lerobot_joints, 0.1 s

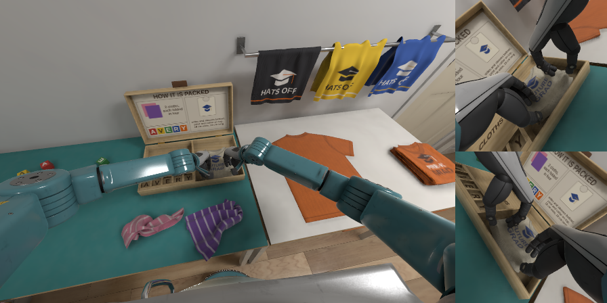R joints 45 23 -62 80 32 -50 30, 529 -69 836, -3 9 -100, 91 41 1, 24, tips 15 27 124, 21 66 125, 4 66 125. L joints 64 21 -94 81 30 -48 69, 522 34 837, -2 -8 -100, -96 28 0, 24, tips 15 -27 124, 21 -67 125, 4 -67 125. Torso joints 379. Base. Head -7 50. Camera 122 -9 1431, 64 -7 -77, -12 -99 0
{"right_j1.pos": 44.8, "right_j2.pos": 22.6, "right_j3.pos": -61.8, "right_j4.pos": 80.3, "right_j5.pos": 32.4, "right_j6.pos": -50.2, "right_j7.pos": 30.3, "right_grip.pos": 25, "right_thumb_x.pos": 14.6, "right_thumb_y.pos": 27.5, "right_thumb_z.pos": 124.1, "right_index_x.pos": 21.2, "right_index_y.pos": 66.3, "right_index_z.pos": 125.4, "right_middle_x.pos": 3.7, "right_middle_y.pos": 66.2, "right_middle_z.pos": 125.3, "left_j1.pos": 63.9, "left_j2.pos": 20.6, "left_j3.pos": -94.0, "left_j4.pos": 80.5, "left_j5.pos": 29.5, "left_j6.pos": -47.8, "left_j7.pos": 68.6, "left_grip.pos": 25, "left_thumb_x.pos": 14.8, "left_thumb_y.pos": -27.4, "left_thumb_z.pos": 124.2, "left_index_x.pos": 21.0, "left_index_y.pos": -66.6, "left_index_z.pos": 125.2, "left_middle_x.pos": 3.7, "left_middle_y.pos": -66.5, "left_middle_z.pos": 125.1, "t1.pos": 379.1, "forward.pos": 0.0, "left.pos": 0.0, "turn_left.pos": 0.0, "pan.pos": -6.6, "tilt.pos": 50.1}

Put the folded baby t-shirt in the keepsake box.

{"right_j1.pos": 45.2, "right_j2.pos": 23.3, "right_j3.pos": -61.4, "right_j4.pos": 82.1, "right_j5.pos": 32.8, "right_j6.pos": -51.8, "right_j7.pos": 30.7, "right_grip.pos": 25, "right_thumb_x.pos": 14.8, "right_thumb_y.pos": 27.1, "right_thumb_z.pos": 124.1, "right_index_x.pos": 21.1, "right_index_y.pos": 66.5, "right_index_z.pos": 125.4, "right_middle_x.pos": 3.7, "right_middle_y.pos": 66.4, "right_middle_z.pos": 125.3, "left_j1.pos": 64.6, "left_j2.pos": 21.3, "left_j3.pos": -93.6, "left_j4.pos": 82.4, "left_j5.pos": 30.1, "left_j6.pos": -49.1, "left_j7.pos": 68.4, "left_grip.pos": 25, "left_thumb_x.pos": 14.9, "left_thumb_y.pos": -27.0, "left_thumb_z.pos": 124.2, "left_index_x.pos": 21.0, "left_index_y.pos": -66.8, "left_index_z.pos": 125.2, "left_middle_x.pos": 3.7, "left_middle_y.pos": -66.7, "left_middle_z.pos": 125.1, "t1.pos": 379.1, "forward.pos": 0.0, "left.pos": 0.2, "turn_left.pos": 0.0, "pan.pos": -6.6, "tilt.pos": 50.1}
